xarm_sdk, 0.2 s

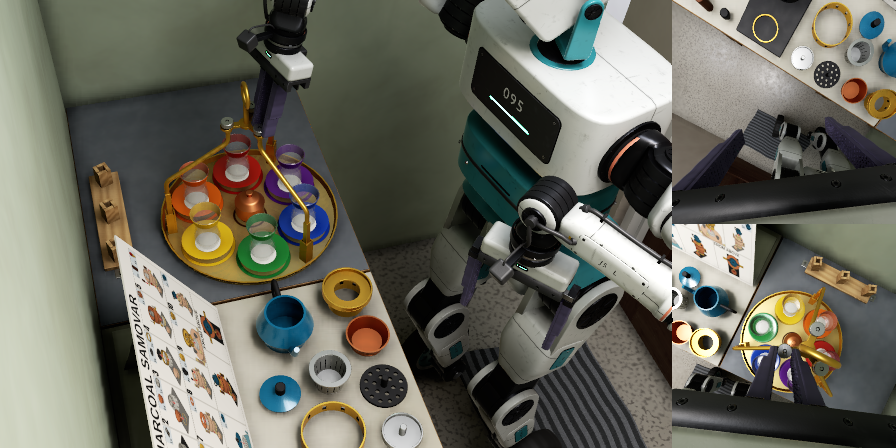R 438 -293 274, 23 2 -97, 7 -100 0, 22. L 300 240 259, 0 0 -100, 43 -90 0, 128. Base. Camera 957 722 1352, -36 -53 -76, -86 51 5
right.set_servo_cartesian([437.9, -293.0, 274.2, -179.8, -13.4, 4.1])
right.set_gripper_position(144)
left.set_servo_cartesian([299.7, 240.4, 258.6, -179.9, -0.1, 25.7])
left.set_gripper_position(850)
base.move(0.0, 0.0, 0.0)

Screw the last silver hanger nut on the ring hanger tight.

right.set_servo_cartesian([438.7, -291.2, 273.1, -180.3, -13.5, -6.8])
right.set_gripper_position(0)
left.set_servo_cartesian([299.9, 240.4, 258.5, -179.9, 0.0, 25.7])
base.move(0.1, 0.0, 0.0)
